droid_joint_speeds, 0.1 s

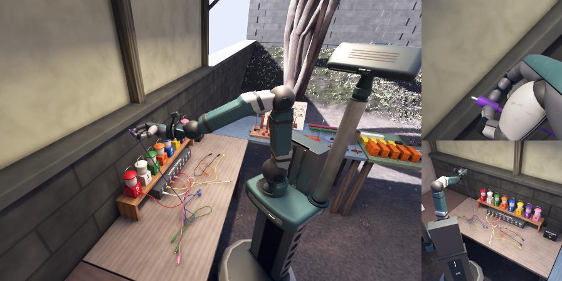R joints 30 0 117 -22 91, 597 -276 1375, 99 12 -6, 11 -99 -8, 1, tips 19 35 106, 19 56 108, 7 45 62. Torso joints 688. Base. Camera 709 447 1752, -47 -72 -51, -84 54 2

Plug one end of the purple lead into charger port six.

[0.35, -0.25, 0.31, 0.14, 0.01, 1.00, 0.005, 0.014, -0.014, 0.004, -0.014, -0.014, 0.000, 0.000, 0.000, 0.000, 0.000, 0.000, 0.00]
